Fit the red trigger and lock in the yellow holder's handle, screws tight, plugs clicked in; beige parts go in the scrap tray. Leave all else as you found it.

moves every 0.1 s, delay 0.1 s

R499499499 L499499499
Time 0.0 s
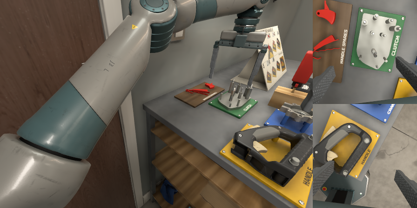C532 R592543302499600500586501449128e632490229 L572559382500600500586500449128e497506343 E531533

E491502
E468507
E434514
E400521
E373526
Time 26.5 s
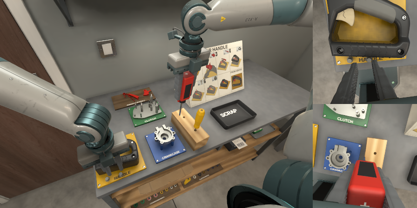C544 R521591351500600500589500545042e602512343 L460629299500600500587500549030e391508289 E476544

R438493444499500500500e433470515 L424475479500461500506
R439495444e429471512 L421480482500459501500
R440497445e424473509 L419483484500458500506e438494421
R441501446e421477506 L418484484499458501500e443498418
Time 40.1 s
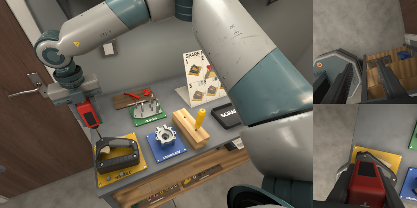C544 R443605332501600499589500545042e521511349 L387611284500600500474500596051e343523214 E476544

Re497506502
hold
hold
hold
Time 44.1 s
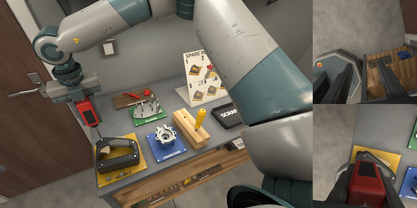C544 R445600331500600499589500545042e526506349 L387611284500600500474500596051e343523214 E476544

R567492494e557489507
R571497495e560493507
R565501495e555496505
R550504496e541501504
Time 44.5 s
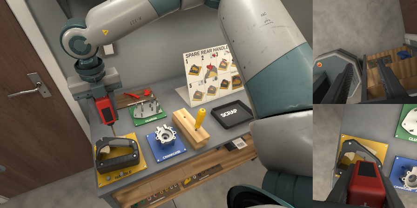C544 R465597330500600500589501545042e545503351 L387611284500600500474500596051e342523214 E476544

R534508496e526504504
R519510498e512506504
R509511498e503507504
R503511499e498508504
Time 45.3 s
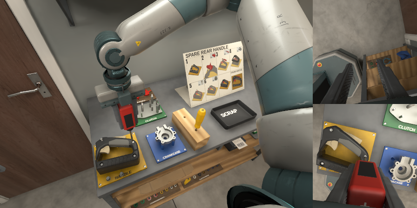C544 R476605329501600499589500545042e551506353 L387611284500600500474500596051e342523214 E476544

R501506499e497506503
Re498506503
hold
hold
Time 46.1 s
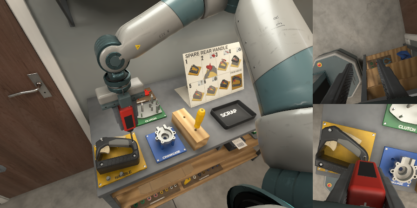C544 R476605330501600500589499545042e550507354 L387612284500600500474500596051e342523215 E476544

hold
R502506499
hold
R502505499
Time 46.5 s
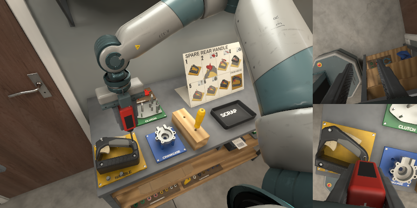C544 R476605330501600500589499545042e550507354 L387612284500600500474500596051e342523215 E476544

hold
R501504499
hold
R501504499
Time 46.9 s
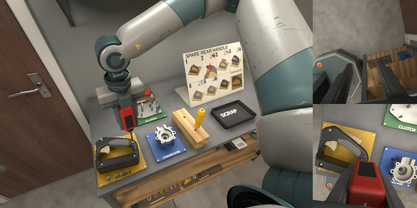C544 R476605330501600500589500545042e550506354 L387612284500600500474500596051e342523215 E476544

R502504499
R502504499
R502504499
R502504499
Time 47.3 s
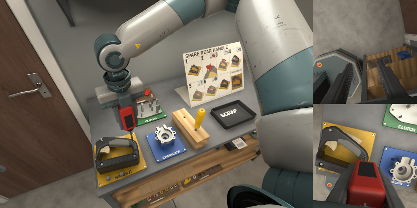C544 R476605330501600500589500545042e550506354 L387612284500600500474500596051e342523215 E476544

R501504499
R501504499
R501504499
R502503499
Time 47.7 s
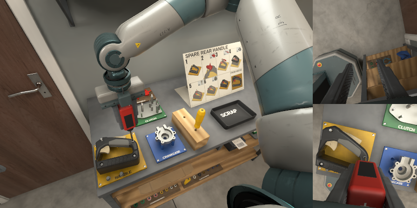C544 R476604330501600500589499545042e550506353 L387612284500600500474500596051e342523215 E476544

hold
R502503499
hold
hold
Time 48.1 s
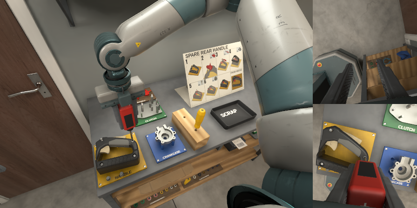C544 R476604329500600500589500545042e551506353 L387612284500600500474500596051e342523215 E476544

hold
hold
hold
hold
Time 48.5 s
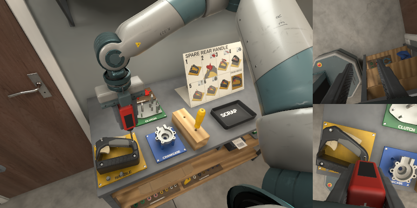C544 R476604329501600500589500545042e551506353 L387612284500600500474500596051e342523215 E476544

hold
hold
hold
R502493500 L508499502500507500500e500503508
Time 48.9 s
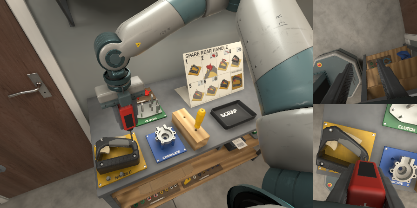C544 R476604329501600500589500545042e551506353 L387612284500600500474500596051e342523215 E476544

R504482500 L515499504500516500500e499508514
R511472505 L526499508500529500500e502504526
R523466511 L535499510500538500500e505497535
R539469520 L541499512500545500500e509491543
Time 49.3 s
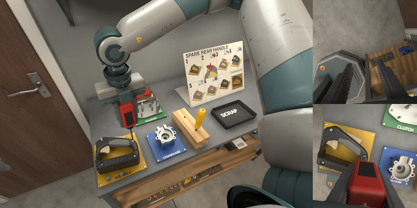C544 R478598330501600499589500545042e557503352 L392611285500600500493500600051e343524221 E476544

R555475528 L545499513500548500500e511490546
R565483533e573509493 L546499513500550500500e514491548
R569490536e576516490 L545500514500550500500e515491548
R571495537e574520488 L545500513500551499500e518493548
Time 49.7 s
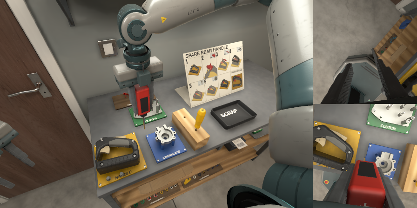C544 R494591339500600499589501545042e579505349 L405611290499600500546500589051e347520236 E476544

R571499537500500499500e571524485 L544500513500551499500e520494548
R569505536e566528484 L544500513500551499500
R566510534e559530483 L544500513500550500500
R558515530e549530485 L544499513501550500500
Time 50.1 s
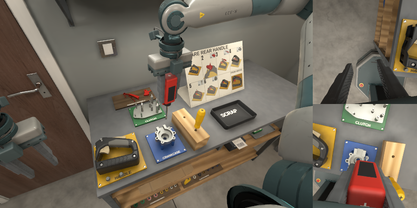C544 R516592352500600499589501546042e603514344 L420612294500600500587500549051e354518252 E476544

R549517526e538526487 L544499513500550500500
R536515520e526520491 L544499513500550499500
R525511514 L543501513500550499500
R514506507 L543502513500551499500
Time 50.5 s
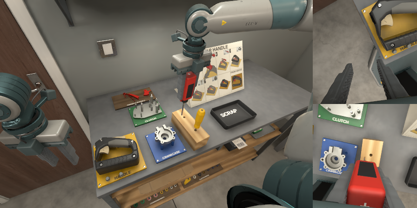C544 R532597360500600499589501545042e614521339 L434611299499600500600501493051e362517267 E476544

L543503512501551499500
L543504512500551499500
L543505512501550499500e534509538
L542508512500549500500
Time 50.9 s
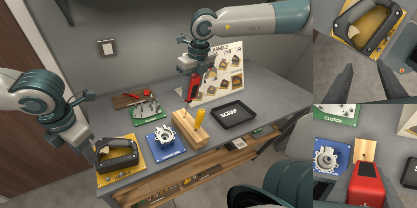C544 R534599362500600499589500545042e615522339 L448613304500600500580500440051e373520280 E476544

L541511512501547500500
L536517510500541499500
L529522508501533499500
L518524504501522499500
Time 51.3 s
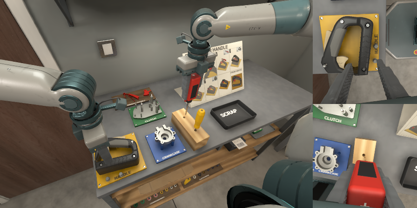C544 R534599361500600499589500545042e615522339 L462618308500600499535499406051e383525291 E476544

L509523501
L503515499
L500508499500501500500
hold
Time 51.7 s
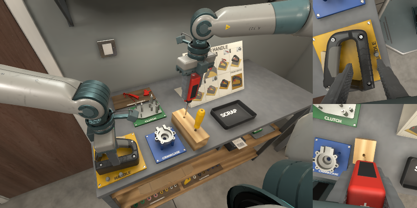C544 R534599361500600499589500545042e615522339 L465624309500600500526500403051e386530294 E476544

hold
R500498499
hold
hold
hold
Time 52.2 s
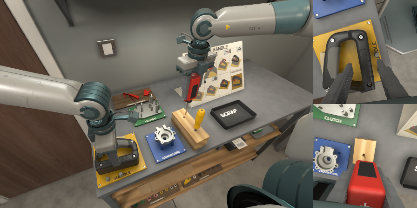C544 R534599362500600499589500545042e615522339 L465624309500600500526500403051e386530294 E476544

R498498498 L498499497
hold
R497497498
R498497498 L498500498
hold
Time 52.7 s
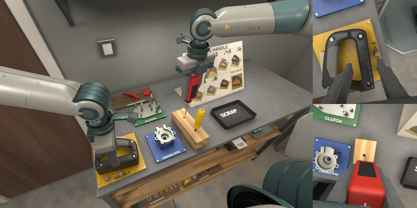C544 R534599361500600499589500545042e614522339 L464624309500600500526500403051e385530294 E476544

hold
hold
R498504498 L501507499
R497511499 L501515500501499500500
R497517499 L501523500e503515506
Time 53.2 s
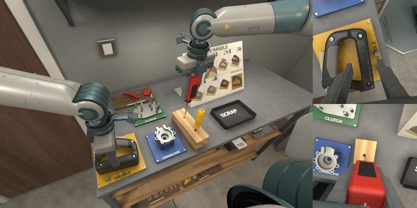C544 R533600361500600499589500545042e614523340 L464626309500600500526500403051e385532295 E476544

R498520499 L500526500e504517506
R499524498 L500524499
R500529498500500500500e496511506 L500519498
R500532498e495512507
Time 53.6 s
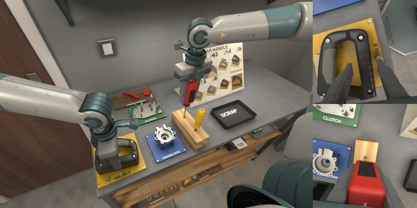C544 R533605362501600499589500545041e613525341 L465634309500600500527500404051e386536297 E476544

R501540499e497515507 L500506500500500500460
R501539501e498516506 L500502502500500500460
R500518500 L500499500500500500467
R500506498
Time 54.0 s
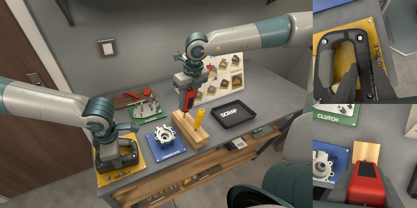C544 R533617361500600498589501545042e613529342 L464636309500600500526500404030e386537296 E476544

R499501498
hold
hold
hold
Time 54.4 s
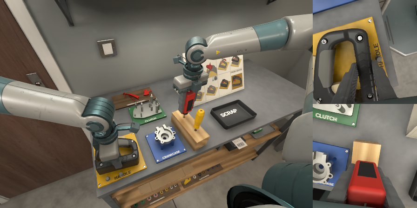C544 R533618362500600499589500545042e612529343 L464636309500600500527500404029e387537297 E476544

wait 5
L501498499
hold
hold
R500499498500500500540 L501493499
R500499498500500500540 L501485499
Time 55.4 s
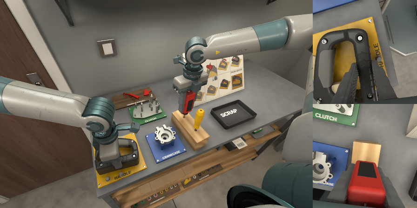C544 R533618361501600499589500545042e612529343 L465636309500600500527500404029e387537297 E476544

R500499498500500500540 L501472499
R500497499500500500532 L500461499
R500486499 L495456497
R499471499 L488457495
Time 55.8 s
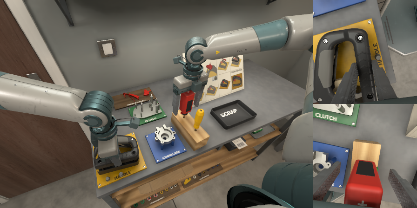C544 R533618361500600498589500545110e612529343 L465627309500600500526500404029e386530294 E476544

R499457498 L471463489e473476472
R499450497500501500500 L453471483e457482459
R502453491500505500500 L435478478e444489445
R505458483500511500490 L425485474e437497434
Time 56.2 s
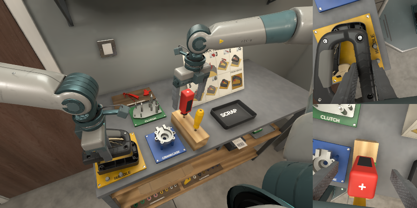C544 R533603361500600499590501544110e614524340 L452614305500600501526501404029e373523282 E476544

R506462470501521499500 L420490473e436504426
R503464461501530499490 L419493472e441508421
R491471460501537499500 L419496472e447511417
R476481465500540500485 L419498472
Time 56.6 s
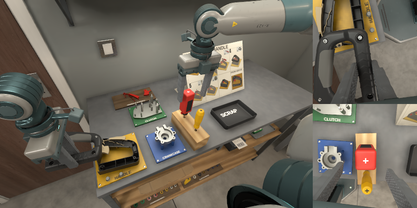C544 R535593352500600500598500522090e617518336 L430612298501600501526500404029e353525256 E476544

R455496474500543500500e455466516 L419498472
R438508481500546500481e434464525 L420499473
R426519487500547500500e416466530 L427499476
R421527491500546500475e408475530 L437500479
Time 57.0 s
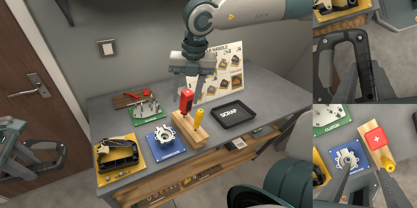C544 R520592345500600500596500473056e599507342 L404612289501600500526500404029e341531228 E476544

R424536492500546501500e408485527 L452499484
R429543491501547501495 L466499488
R433549490501549502500 L481499493
R433552489501549502500e409509516
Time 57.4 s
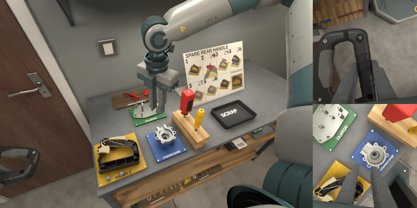C544 R496603342502600499569498428025e569503350 L388612284501600500526500404029e340535214 E476544

R432552488501548502500
R434550489501545502500
R441545490501540502500
R451538492501533502497
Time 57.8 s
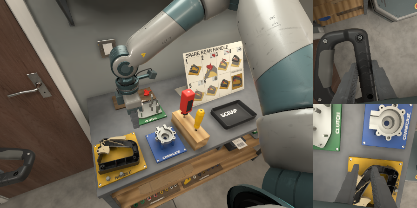C544 R474620338501600499523499403025e541507353 L387612284500600500527500404029e340535213 E476544

R467531495501522502497 L502498499
R481524497501513501500e470513499
R492515499
hold
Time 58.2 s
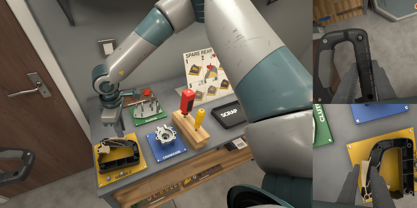C544 R463630336501600499497499400022e529512352 L387612283500600500527500404029e340535213 E476544

hold
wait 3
R502500499
R503500500 L502499500
L503499500
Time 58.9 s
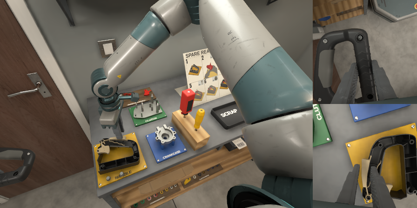C544 R463631336500600500497500400022e528512352 L387612284500600500527500404029e340535213 E476544

hold
hold
R502499500
hold
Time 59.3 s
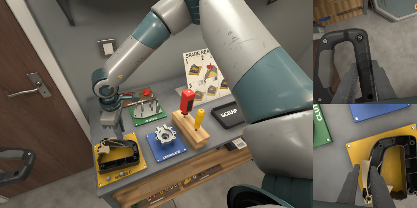C544 R463631337500600500497500400022e528512353 L387612284500600500527500404029e340535214 E476544

hold
R502508499e501513506
R502515498500501501500e504524511
R502520498e501528511
R501518499e499522508
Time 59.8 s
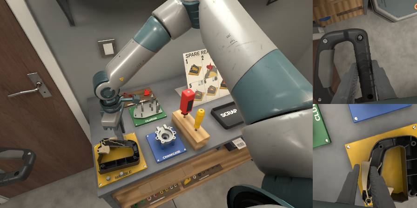C544 R463635337500600500496500400022e529517355 L387612284500600500527500404029e340535214 E476544

R501512499
L501498499
hold
R501499499500500500477
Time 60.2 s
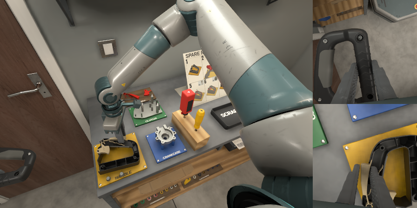C544 R463638336500600500496500400022e529520356 L387612284500600500527500404029e340535214 E476544

hold
hold
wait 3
R502494500
R502489500
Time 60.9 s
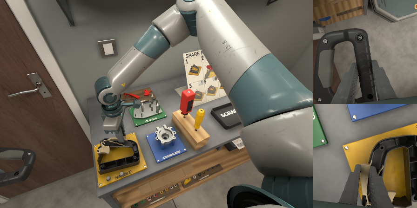C544 R463638336500600499496499400018e529520356 L387612284500600500527500404029e340535214 E476544

R504480501
R509473504501499500500
R522465513501497500500
R537461523500496500500
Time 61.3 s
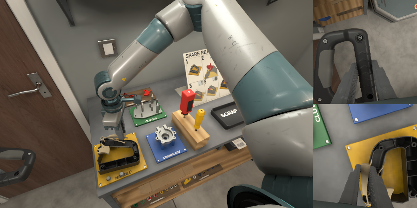C544 R466631338500600500497500400018e534515355 L387612284500600500527500404029e340535214 E476544

R551461533499494500500e567483501
R561463540499493500500e576487499
R565468544500492499500e579496498
R567472546500492499500e582512499
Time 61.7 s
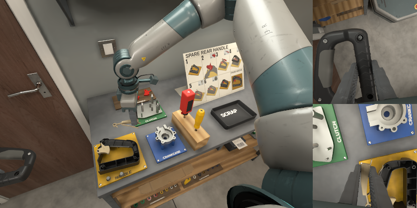C544 R483618350499600500504500400018e558510355 L387612284500600500527500404029e339535214 E476544

R567479550500493499500
R567485553500493499500
R567492555500494499500
R567496554500494499500e559529491
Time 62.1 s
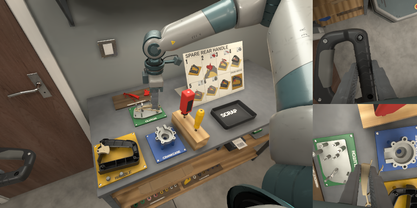C544 R504613367499600499513500401018e583517353 L387612284500600500527500404029e339536214 E476544

R569498552
R571498549500496499500
R575499543501496499500
R578500536501494499500e548517479
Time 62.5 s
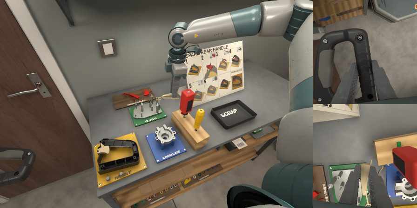C544 R526612384499600499518499402018e602525349 L387612284500600500527500404029e339535213 E476544

R581503526501491499500e551525476
R583507518500487500500e552529472
R584512508500483500500
R585518500500480499500
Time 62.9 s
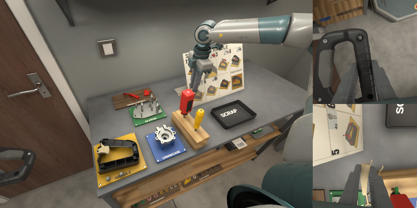C544 R553614391499600499530500405018e620534339 L387612284500600500527500404029e339535214 E476544

R583521493500477499500
R581524488500476499500
R577525485500475499500
R573526483500475499500
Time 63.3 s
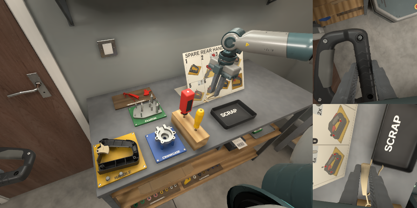C544 R580622389499600500554500416018e636544326 L387611284500600500527500404029e339535214 E476544

R562524483500477499500
R550521485500481500500
R532519489500487500500
R518517494
